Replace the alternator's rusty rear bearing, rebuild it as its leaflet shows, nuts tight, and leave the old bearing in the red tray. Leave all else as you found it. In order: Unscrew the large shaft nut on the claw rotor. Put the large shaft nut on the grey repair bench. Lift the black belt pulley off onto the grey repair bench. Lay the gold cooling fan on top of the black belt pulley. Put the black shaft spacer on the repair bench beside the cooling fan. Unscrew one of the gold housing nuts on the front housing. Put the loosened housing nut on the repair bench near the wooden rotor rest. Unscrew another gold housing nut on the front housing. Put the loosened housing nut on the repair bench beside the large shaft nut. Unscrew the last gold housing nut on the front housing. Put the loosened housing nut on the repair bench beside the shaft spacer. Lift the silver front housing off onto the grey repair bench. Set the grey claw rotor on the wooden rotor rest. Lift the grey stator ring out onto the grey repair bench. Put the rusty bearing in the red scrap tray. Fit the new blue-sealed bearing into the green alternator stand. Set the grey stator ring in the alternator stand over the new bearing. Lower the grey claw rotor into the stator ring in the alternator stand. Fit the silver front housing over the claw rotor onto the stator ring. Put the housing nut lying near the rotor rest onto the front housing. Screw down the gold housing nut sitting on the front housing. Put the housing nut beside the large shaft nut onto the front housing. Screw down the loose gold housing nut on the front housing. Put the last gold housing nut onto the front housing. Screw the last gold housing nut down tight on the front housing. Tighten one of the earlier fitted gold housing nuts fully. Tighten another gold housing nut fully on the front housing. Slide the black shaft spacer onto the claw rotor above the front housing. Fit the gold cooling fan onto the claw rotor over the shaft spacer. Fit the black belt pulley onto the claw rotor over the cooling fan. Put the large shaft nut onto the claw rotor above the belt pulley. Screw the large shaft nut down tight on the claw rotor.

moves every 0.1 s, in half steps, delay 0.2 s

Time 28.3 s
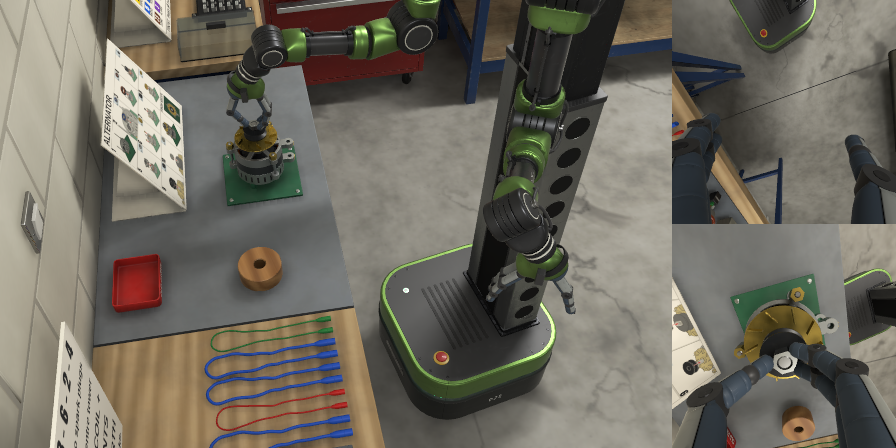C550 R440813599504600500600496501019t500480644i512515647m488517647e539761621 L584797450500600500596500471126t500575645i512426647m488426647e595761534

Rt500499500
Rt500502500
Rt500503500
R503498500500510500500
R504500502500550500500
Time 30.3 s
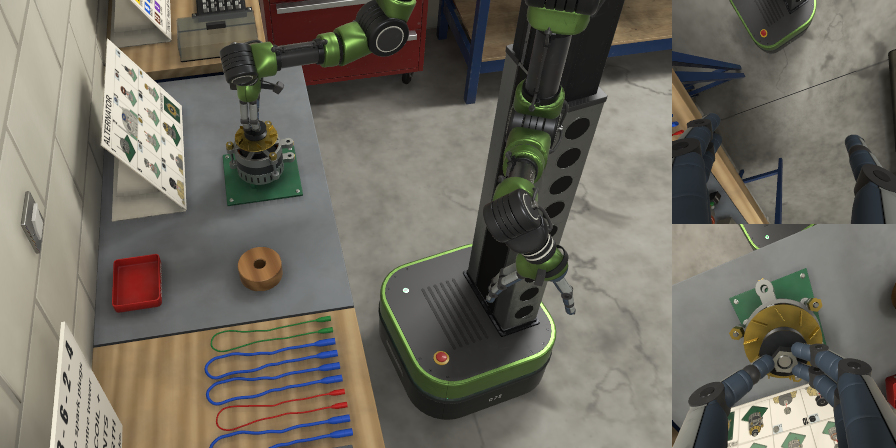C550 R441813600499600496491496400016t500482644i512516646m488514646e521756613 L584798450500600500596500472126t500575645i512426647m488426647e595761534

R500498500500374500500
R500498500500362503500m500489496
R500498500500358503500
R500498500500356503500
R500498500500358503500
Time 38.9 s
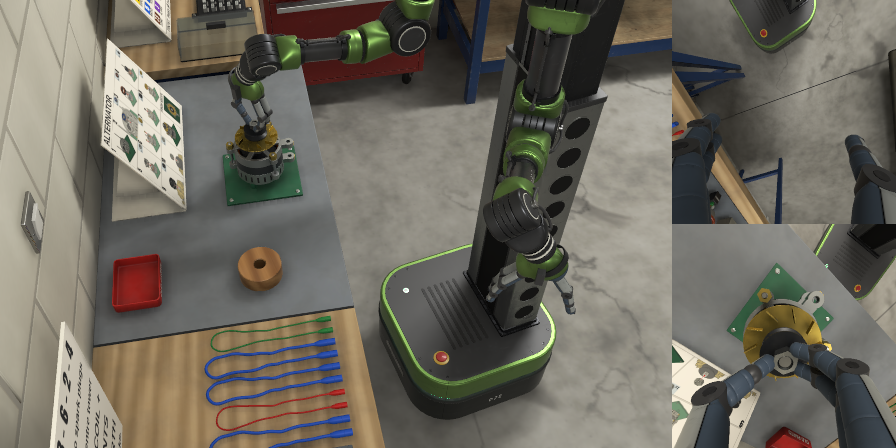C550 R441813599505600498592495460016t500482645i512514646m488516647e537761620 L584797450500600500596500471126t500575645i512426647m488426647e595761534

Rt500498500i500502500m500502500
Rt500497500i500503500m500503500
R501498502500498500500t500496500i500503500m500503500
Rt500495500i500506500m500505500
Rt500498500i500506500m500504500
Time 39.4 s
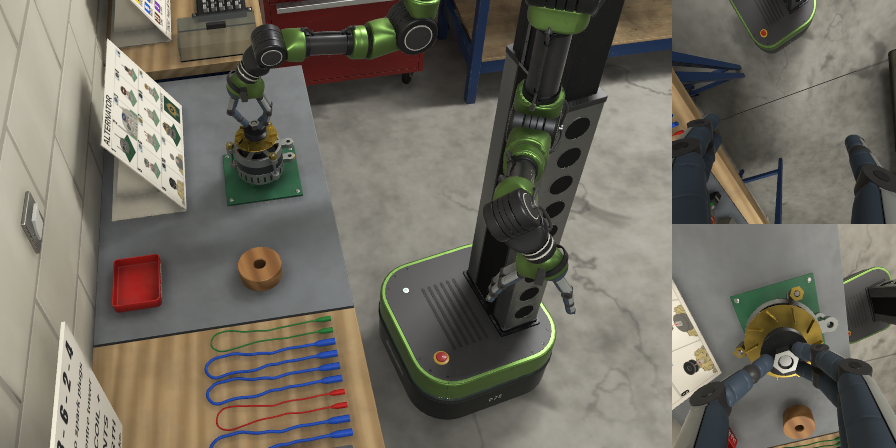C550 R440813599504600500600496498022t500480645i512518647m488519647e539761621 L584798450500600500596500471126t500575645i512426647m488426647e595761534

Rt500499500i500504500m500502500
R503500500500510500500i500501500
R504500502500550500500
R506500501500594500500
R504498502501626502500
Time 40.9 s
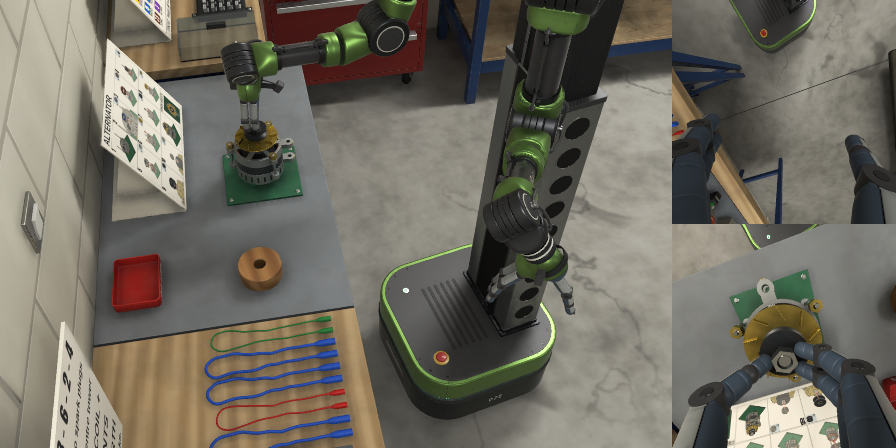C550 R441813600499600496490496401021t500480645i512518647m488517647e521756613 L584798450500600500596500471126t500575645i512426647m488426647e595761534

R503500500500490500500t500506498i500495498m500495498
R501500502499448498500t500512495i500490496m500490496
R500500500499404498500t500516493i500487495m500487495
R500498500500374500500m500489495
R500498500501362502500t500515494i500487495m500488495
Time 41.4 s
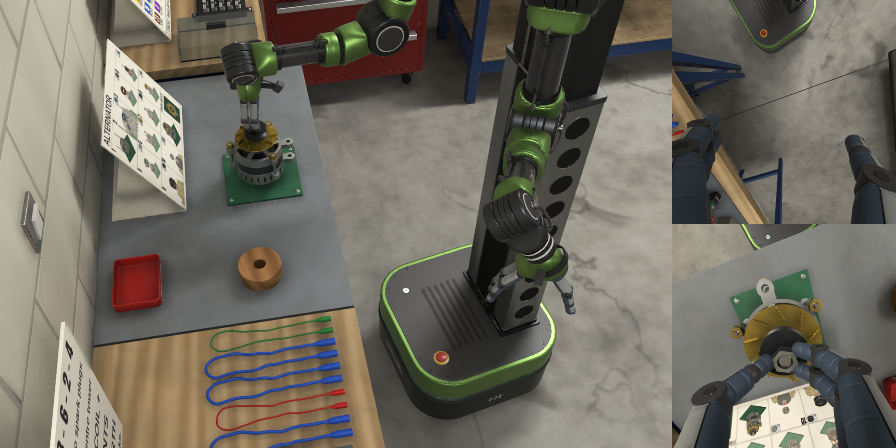C550 R441813600501600496504496400016t500482645i512517647m488514647e524757614 L584798450500600500596500471126t500575645i512426647m488426647e595761534

R500498500500358503500
R500498500500358503500m500489496
R500498500500358503500
R500496500500370503500t500511496i500491497m500492497
R500496500500410503500t500503499i500497499m500498499
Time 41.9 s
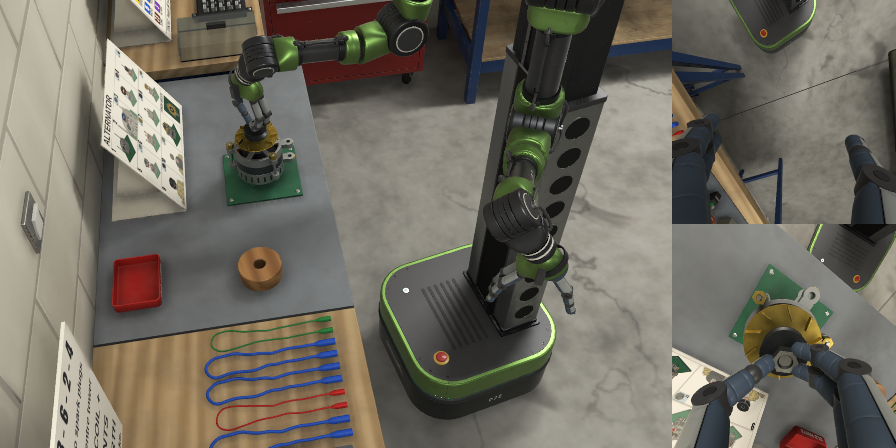C550 R441813599505600498587495450015t500483645i512516646m488514646e536761619 L584798450500600500596500471126t500575645i512426647m488426647e595761534

R500496500500462503500t500499500i500501500m500501500
R501498502500522503500t500498500i500502500m500502500
R504498502498568501500t500497500i500503500m500503500
R504498502498596501500t500496500i500504500m500505500
R502498503500608500500t500495500i500504500m500506500
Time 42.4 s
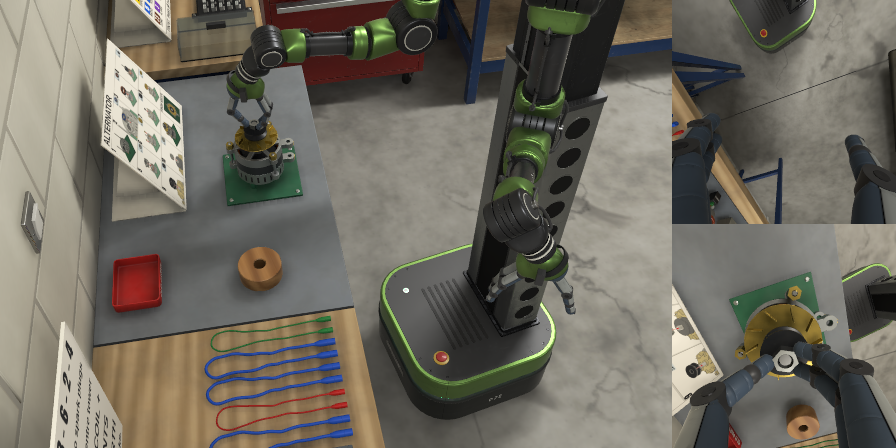C550 R441813599504600500599496486020t500480645i512519647m488516647e538761620 L584798450500600500596500472126t500575645i512426647m488426647e595761534

R502498503501610502500t500495500m500505500
R501498502501610502500t500498500
R501498502501610502500t500501500
R501498502500602500500t500504500i500495500m500495500
R501498504502570499500t500504500
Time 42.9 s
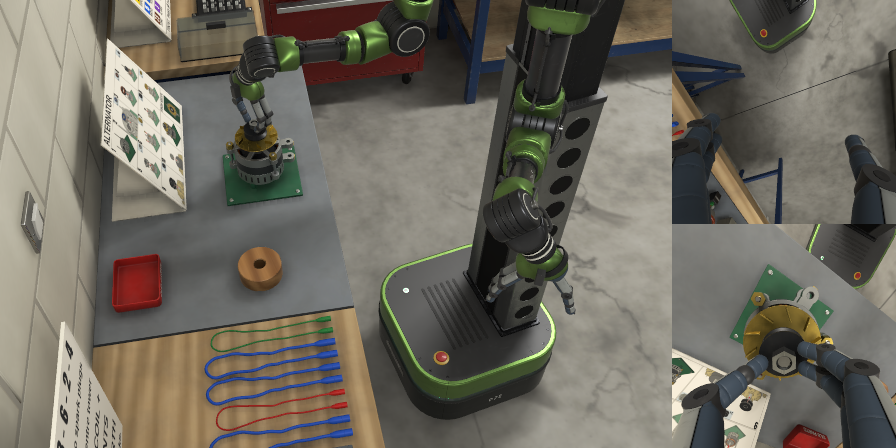C550 R441813600502600496561496421031t500474645i512523647m488522647e531759616 L584798450500600500596500471126t500575645i512426647m488426647e595761534

R501498504502536499500t500504500i500495500m500495500
R502498503500514500500t500504500i500495500m500495500
Rt500504500i500495500m500495500
Rt500501501i500497500m500498500
R501500502500490500500t500505498i500495498m500495498
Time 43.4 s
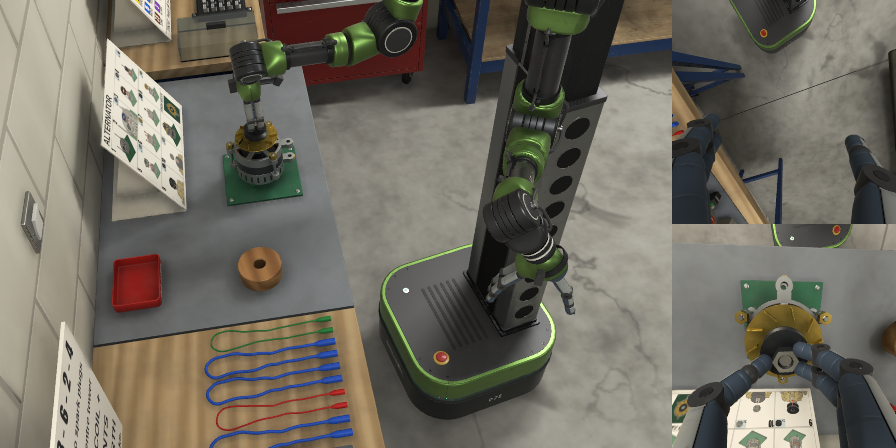C550 R441813600501600496525496403020t500480645i512517647m488517647e526758615 L584798450500600500596500471126t500575645i512426647m488426647e595761534

R500500500500458500500t500511495i500491496m500491496
R500500500500422500500t500516493i500488495m500488495
R500498500500398500500i500488495
R500498500500388500500i500487495
R500498500501386502500i500486495
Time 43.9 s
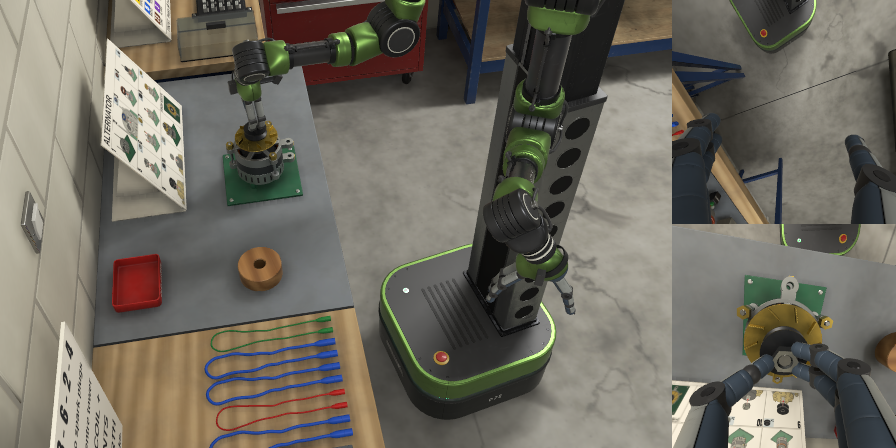C550 R441813600502600496550496414016t500482644i512516647m488514646e531759617 L584798450500600500596500471126t500575645i512426647m488426647e595761534

R500498500500384503500
R500498500500384503500
R500496500500394503500
R500494500500426503500
R500492500
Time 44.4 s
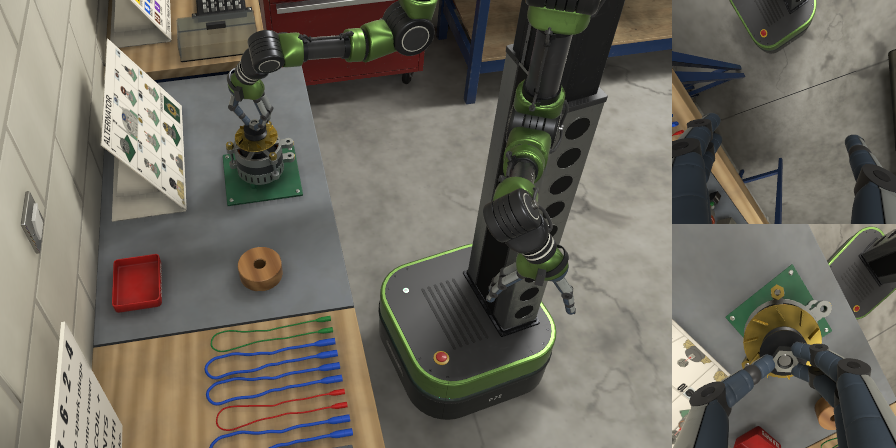C550 R441813599505600499598495480015t500482644i512516647m488514646e539761621 L584798450500600500596500471126t500575645i512426647m488426647e595761534

Rt500511496i500488495m500492497
R501496502t500509497i500490496m500494498
hold
hold
R501492502
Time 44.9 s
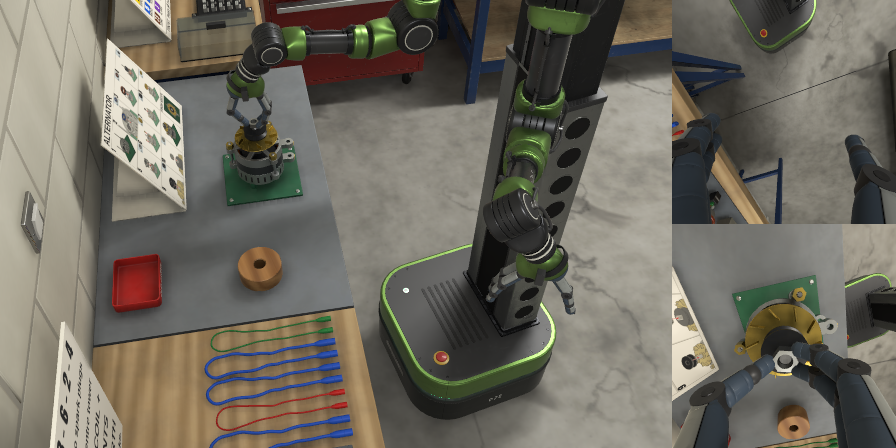C550 R440812599504600500600496504016t500482644i512516647m488514646e540761621 L584798450500600500596500471126t500575645i512426647m488426647e595761534

R501486502
R502474499
R505468497
R513474484
R521490468
R533514447500502500500
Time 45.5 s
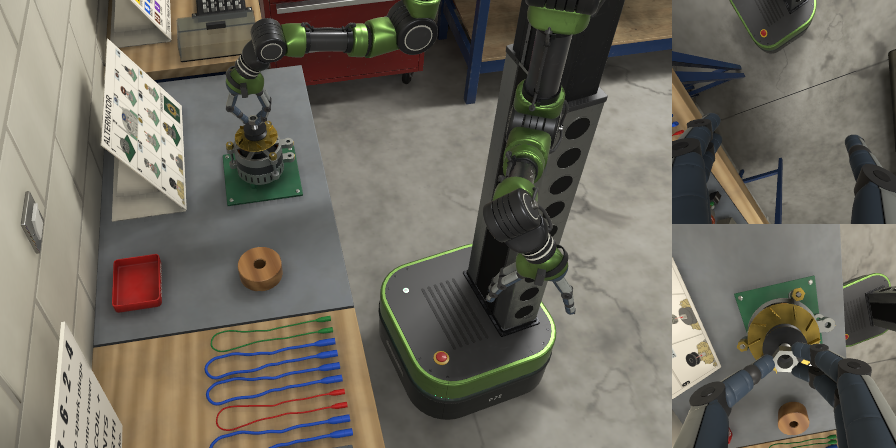C550 R441808599504600500600496504016t500482644i512516646m488514646e540761621 L584798450500600500596500471126t500575645i512426647m488426647e595761534

R542534431
R548554422500504500500
R551570417499504498500
R550582418499504498500
R549590421500504500500
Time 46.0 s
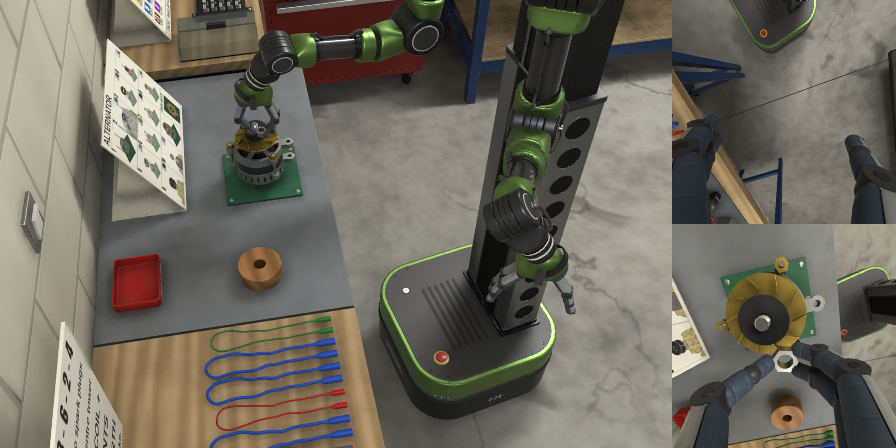C550 R448814586504600501600496502016t500482644i512516646m488514646e543762620 L584798450500600500596500471126t500575645i512426647m488426647e595761534

R544596427t500510497i500488496m500492498
R540602432498504501500t500512496i500487495m500491497
R536608443t500514495i500486494m500490496
R531610454
R521604468i500486495
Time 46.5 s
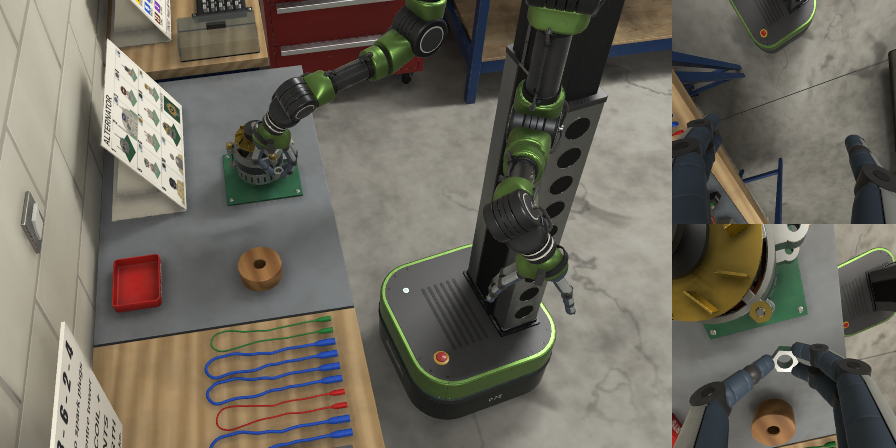C550 R457834570504600501600496499016t500482644i512516646m488514646e542761617 L584798450500600500596500471126t500575645i512426647m488426647e595761534

R515592480
R507572490
R506552498
R503534500
R502522503t500511496i500488495m500493497
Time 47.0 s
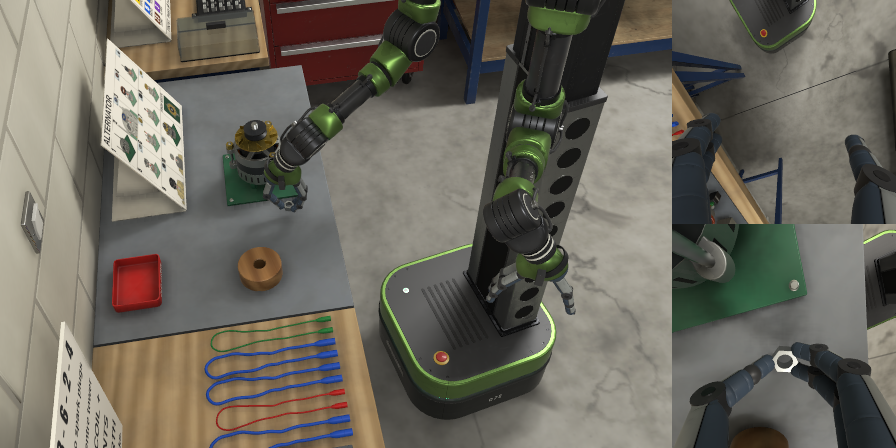C550 R461854564504600500600496499015t500482644i512516646m488513646e537760612 L584798449500600500596500471126t500575645i512426647m488426647e595761534

R501512502t500509497i500490496m500495498
hold
Rt500510497i500488495m500492497 L501500502
Rt500511497i500486495m500491497
Rt500513495i500485494m500490496
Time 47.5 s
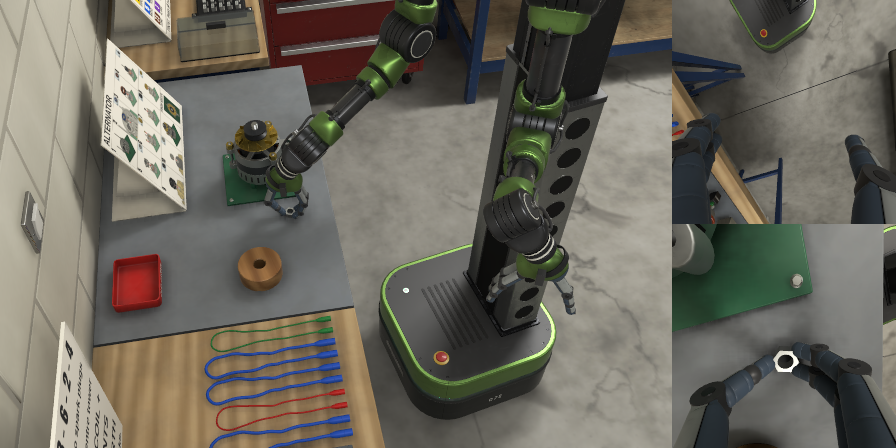C550 R461858564504600500600496499016t500483644i512517646m488514646e536759611 L585798450500600500596500471126t500575645i512426647m488426647e595761534

hold
Rt500506498i500492497m500495498
R503500500500502500500t500499500i500499500m500500501
Rt500498500i500501500m500502500
R501500502t500497500i500503500m500503500
Rt500497500i500504500m500504500
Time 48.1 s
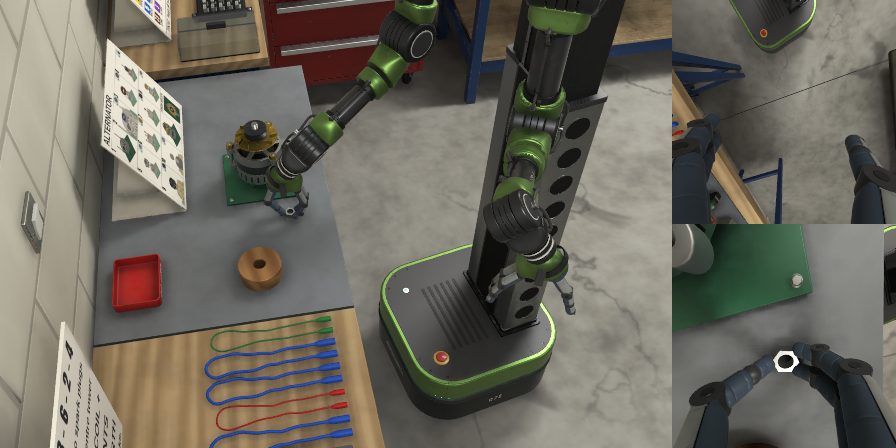C550 R461858564503600500600497498018t500481644i512517647m488515647e536760611 L584798450500600500596500471126t500575645i512426647m488426647e595761534

Rt500496500i500504500m500504500
Ri500504500
Rt500496501m500503500
R502498503t500493501i500506500m500507500
R501488502t500482501i500513500m500515500
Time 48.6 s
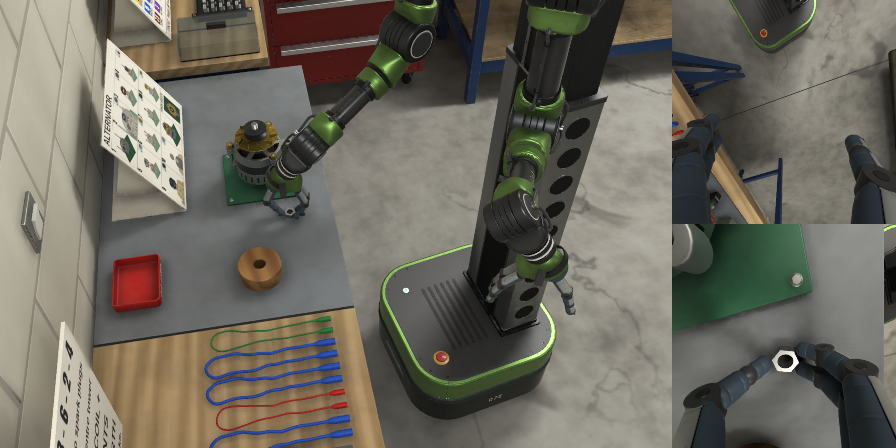C550 R461858564503600500600497498026t500478644i512522646m488520646e536760611 L584798450500600500596500471126t500575645i512426647m488426647e595761534

R501474502t500471501i500519500m500520500
R500450503t500480500i500515500m500516500
R499430506t500494500m500510500
R496408515500502500500t500503500
R490394524500504500500
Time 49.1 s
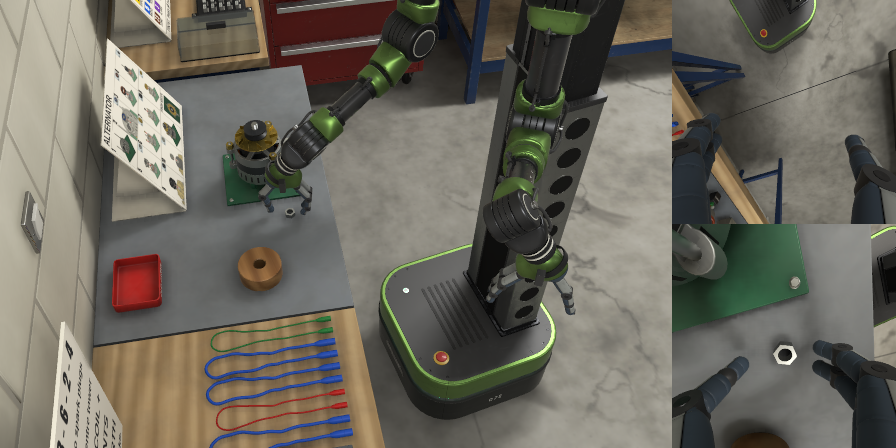C550 R461851564503600500600497498070t500453645i512541647m488540647e539760613 L584798449500600500596500471126t500575645i512426647m488426647e595761534

R482388537
R476388549502506499500
R467392560500508500500
R462398571500508500500
R458408579500508500500
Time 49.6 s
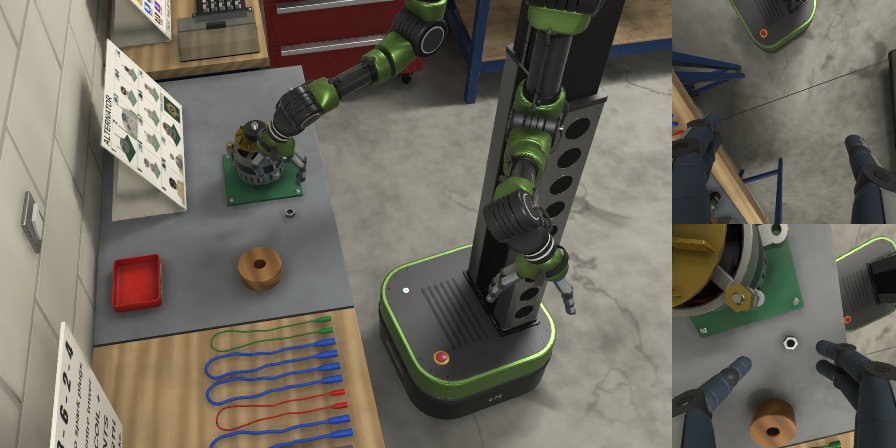C550 R456828572503600500600497494068t500456645i512542646m488542647e544762618 L584798450500600500596500471126t500575645i512426647m488426647e595761534

R455416586500510500500
R452428591501510502500
R452440591501510502500
R456460583501510502500
R462480571501508502500
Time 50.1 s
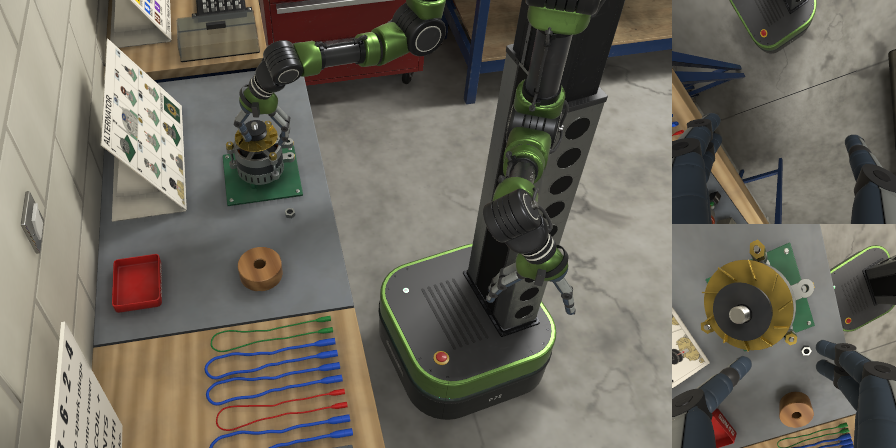C550 R446811590503600499599497487068t500456645i512542646m488542647e542762620 L584798450500600500596500471126t500575645i512426647m488426647e595761534

R474504550503506500500
R485524530
R495542513500502500500
R500550507
R504544502
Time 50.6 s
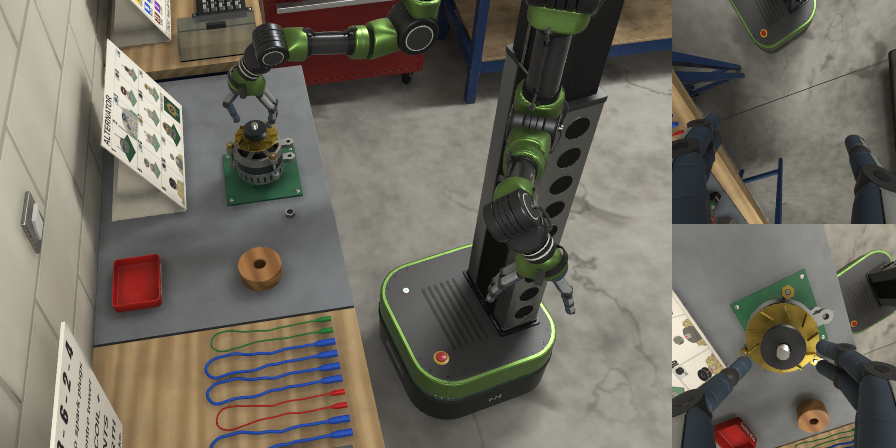C550 R441812600503600500599497483068t500456645i512542646m488542647e539761621 L584798450500600500596500471126t500575645i512426647m488426647e595761534

R503532500t500505500i500496500m500496500
R503518500i500495500m500495500
Rt500505500i500495500m500495500
Rt500505500i500495500m500495500
Rt500505500i500495500m500495500
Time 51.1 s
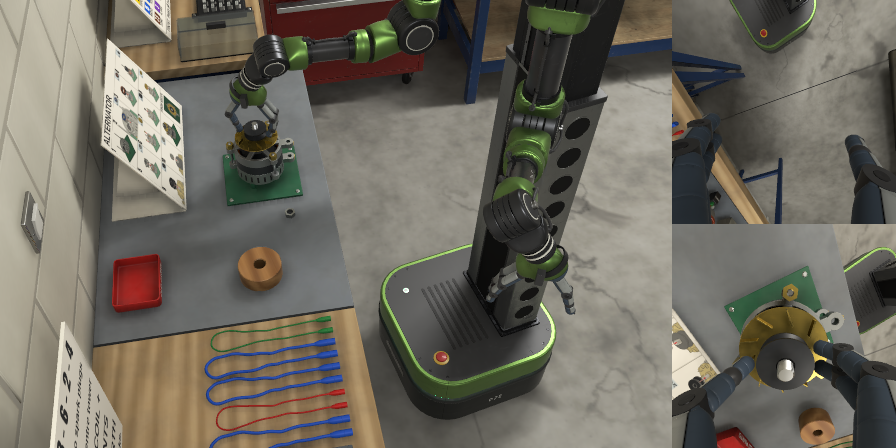C550 R441819600503600499598497483060t500461645i512538646m488538647e540761621 L584798450500600500596500471126t500575645i512426647m488426647e595761534

Rt500505500i500495500m500495500
R501498502500502500500t500505500i500495500m500495500
Rt500505500i500495500m500495500
R500500500500500500500t500501500i500495500m500495500
Rt500503500i500498500m500498500
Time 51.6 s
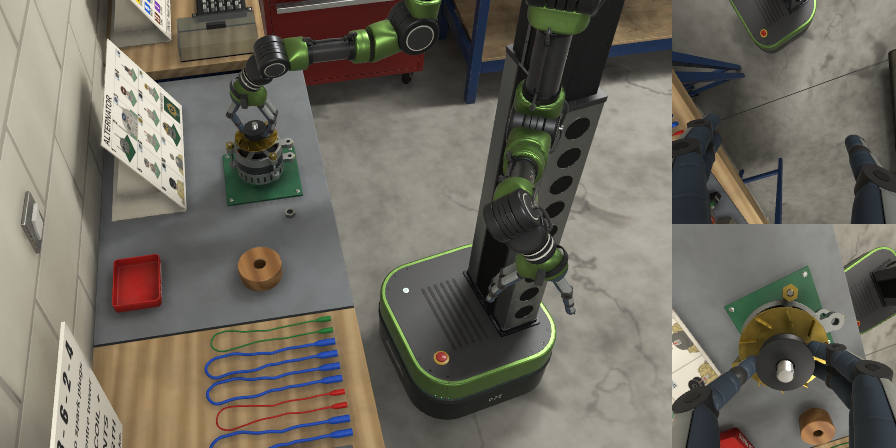C550 R441819600503600499598497482047t500467645i512531647m488531647e540761621 L584798450500600500596500471126t500575645i512426647m488426647e595761534

Rt500509498i500494499m500494499
R503498500t500516496i500490497m500490497
Rt500516496i500488497m500488497
Rt500516496i500486497m500486497
hold
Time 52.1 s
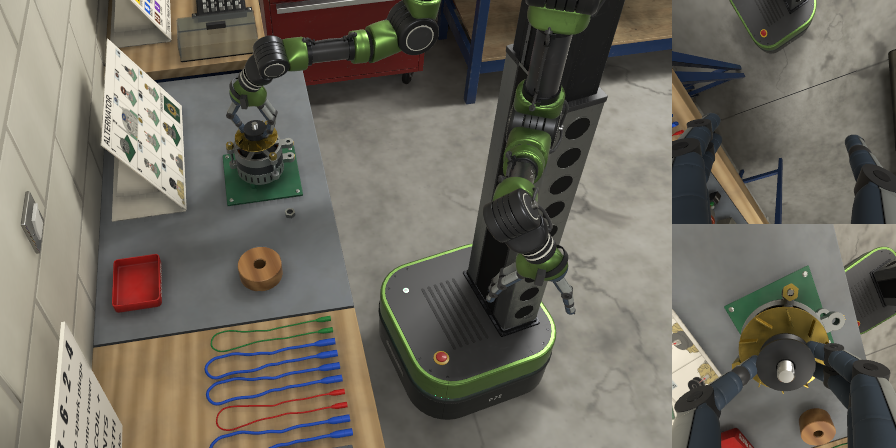C550 R441819600503600499598497483043t500470645i512530646m488530646e540761621 L584798450500600500596500471126t500575645i512426647m488426647e595761534

hold
hold
R501494502
hold
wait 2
R502486499
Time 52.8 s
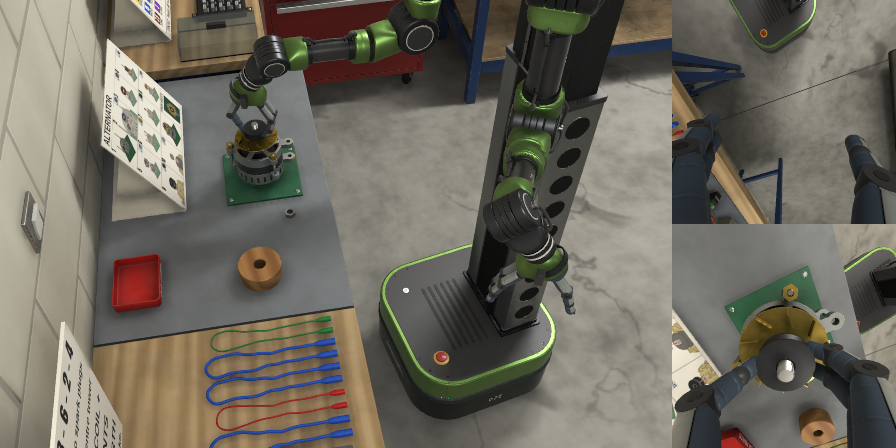C550 R441819600503600499598497483042t500470645i512529646m488529646e540761621 L584798450500600500596500471126t500575645i512426647m488426647e595761534

R502472499
R502452499
R501440502
R502438506
R500448514500502500500
R500468534500508500500
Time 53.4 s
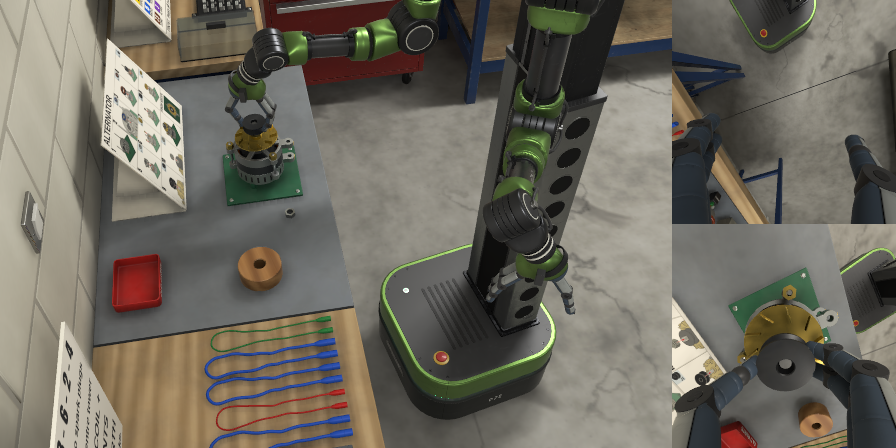C550 R441811600503600499598497483042t500470645i512529646m488529647e540761621 L584798450500600500596500471126t500575645i512426647m488426647e595761534

R498490556500514500500
R495516579500520500500
R492536596500524500500
R492554606500526500500
R492566606502526499500
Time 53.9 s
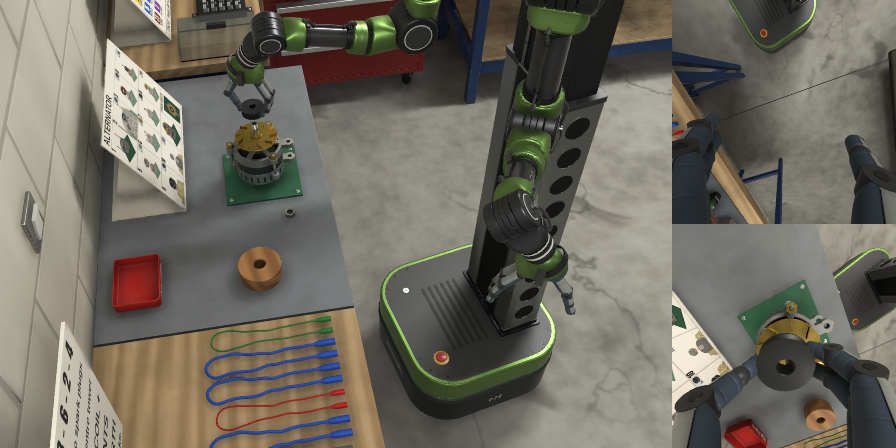C550 R440808610503600499597497474042t500470645i512529646m488529647e540761622 L584798450500600500596500471126t500575645i512426647m488426647e595761534

R493576601503524500500
R492584596501522502500
R495594587501520502500
R496602577501518502500
R498608563501516502500
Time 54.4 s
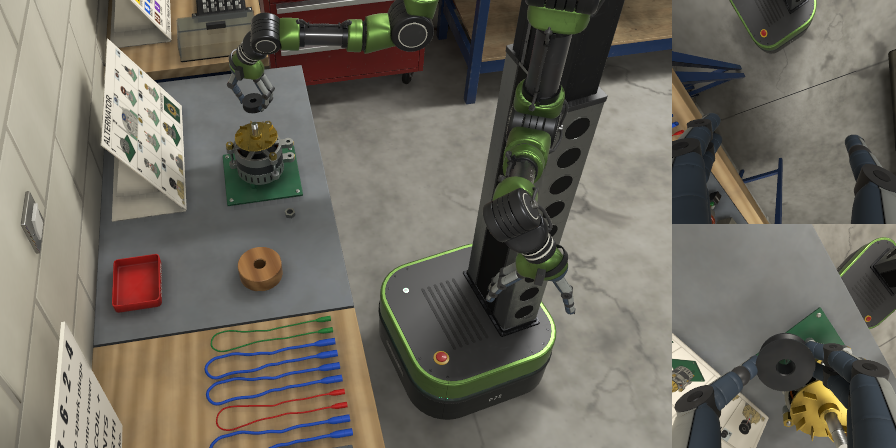C550 R437824631503600499591497458042t500470645i512529646m488529647e538761625 L584798450500600500596500471126t500575645i512426647m488426647e595761534

R497610551501512502500
R500604534500508500500
R499592520
R501570509
R502550503501502502500
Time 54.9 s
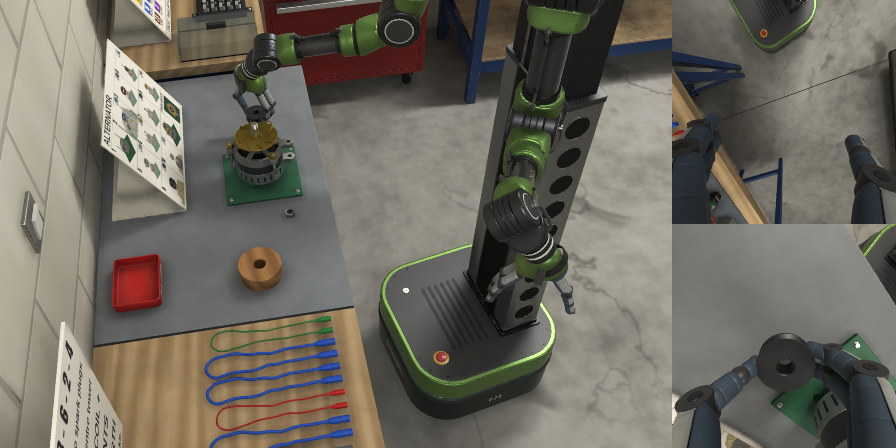C550 R436847643503600498586497449042t500470645i512529646m488529647e529759627 L584798450500600500596500471126t500575645i512426647m488426647e595761534

R503532500
R504522499t500512498i500490498m500490498
R502512499t500504499i500497499m500497499
Rt500499500i500501500m500501500
Rt500498500i500502500m500502500
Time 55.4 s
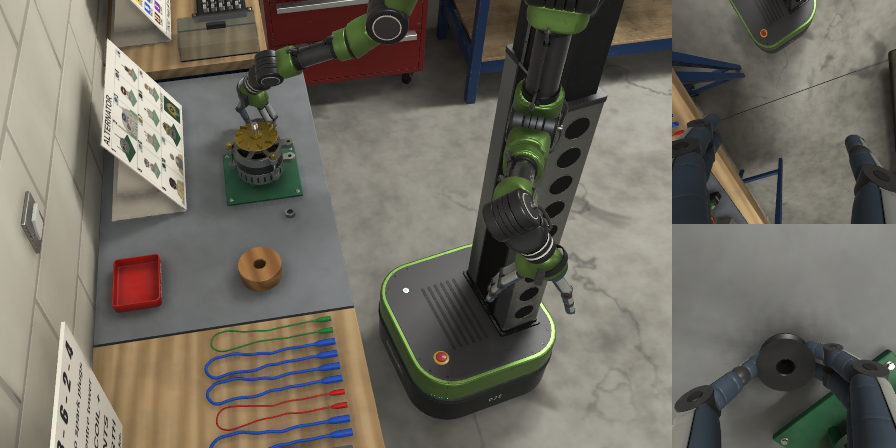C550 R437857644502600499585497448043t500469645i512529646m488529647e525758628 L584798450500600500596500471126t500575645i512426647m488426647e595761534

Rt500497500i500503500m500503500
Rt500496500i500504500m500504500
Rt500490500i500510500m500511500
Ri500510500m500509500
Rt500495500i500506500m500506500
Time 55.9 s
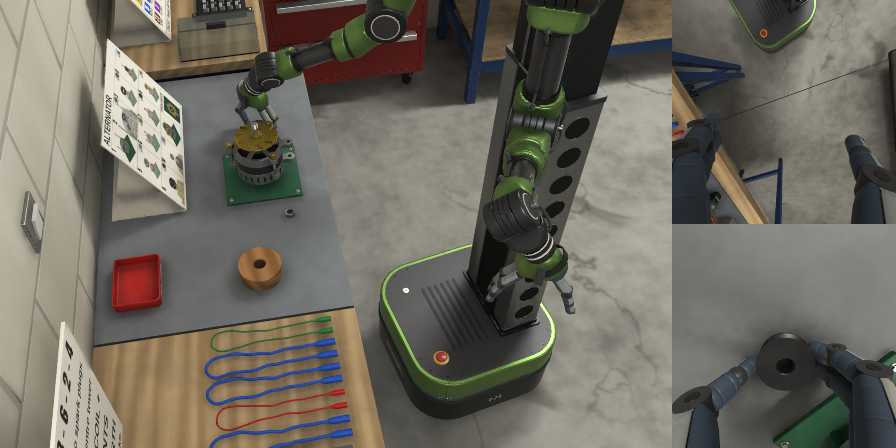C550 R436857644502600499585498448052t500465645i512534646m488534647e525758628 L584798450500600500596500471126t500575645i512426647m488426647e595761534

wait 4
R502500499
hold
hold
hold
R501486502t500492500i500508500m500508500
R503472500t500483500i500516500m500517500
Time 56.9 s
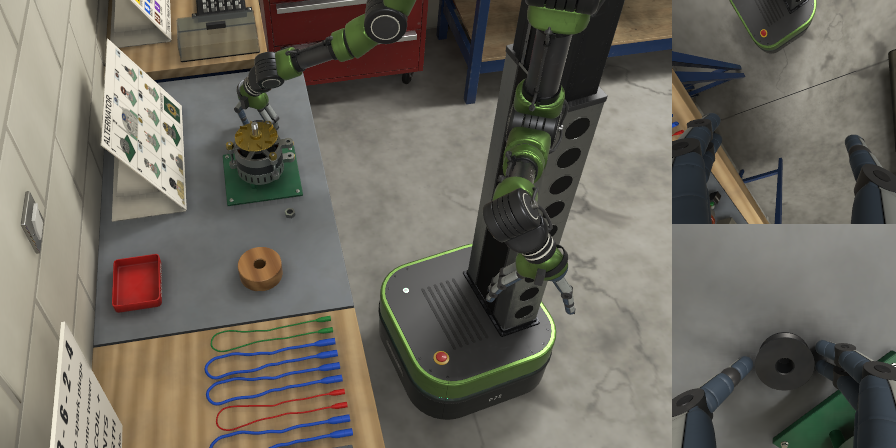C550 R436857644502600499585497448066t500458645i512541646m488541647e525758628 L584798450500600500596500471126t500575645i512426647m488426647e595761534

R503448498t500476500i500523500m500524500
R508428494500498500500t500480500i500520500m500520500
R519410479
R532398465500496500500
R542396448500494500500
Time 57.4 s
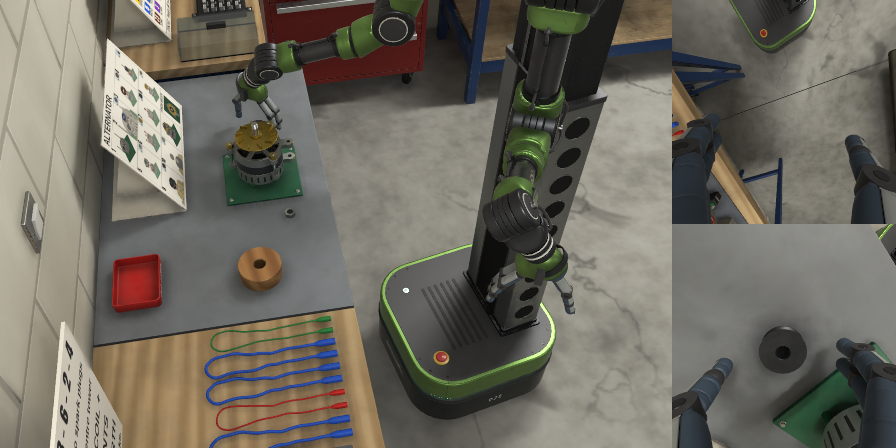C550 R437846643502600499586498448117t500432645i512566647m488567647e532760627 L584798450500600500596500471126t500575645i512426647m488426647e595761534

R545396436500492500500
R542402424500490500500
R536408416500490500500
R524414407500488500500
R513418400500488500500
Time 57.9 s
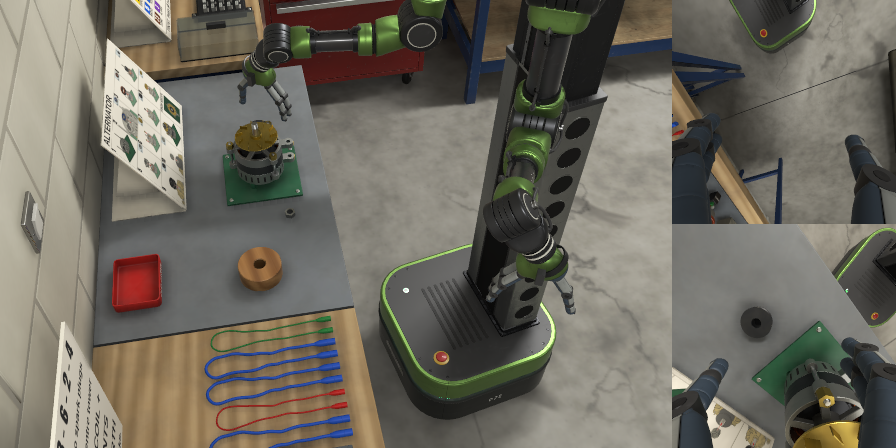C550 R446825629502600500588499453120t500431645i512568647m488568647e546762625 L584798450500600500596500471126t500575645i512426647m488426647e595761534

R498426396500488500500
R483436397497490500500
R476452407497490500500
R472468422498492501500
R476494446500494500500
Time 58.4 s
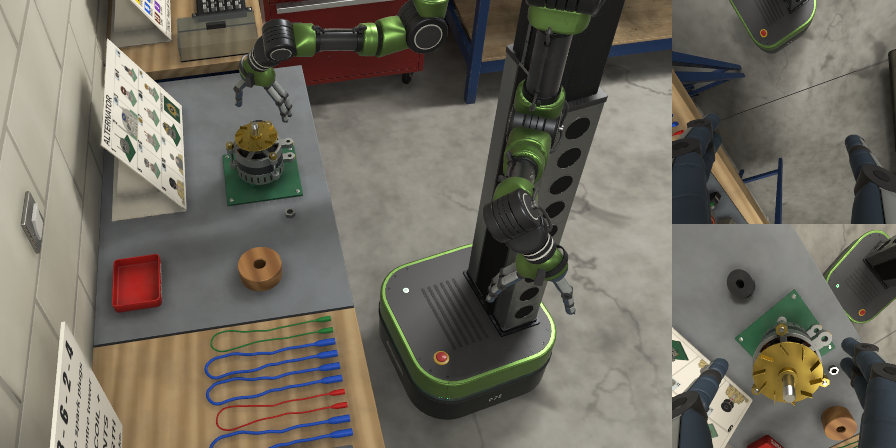C550 R445810607501600500592499461120t500431645i512568647m488568647e543762622 L584798450500600500596500471126t500575645i512426647m488426647e595761534

R483516466500496500500
R491542484
R498562494
R503570500
R503564500
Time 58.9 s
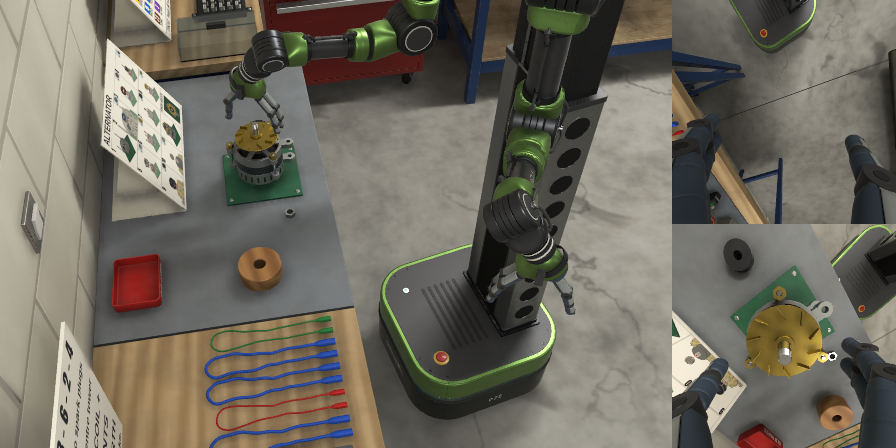C550 R441815600501600500593499464120t500431645i512568647m488568647e539761620 L584798450500600500596500471126t500575645i512426647m488426647e595761534

R501550502
R501534502t500505500i500496500m500497500
R501520502t500506500m500496500
R503508500500498500500i500496500
R503502500500500500500t500505500i500496500m500496500
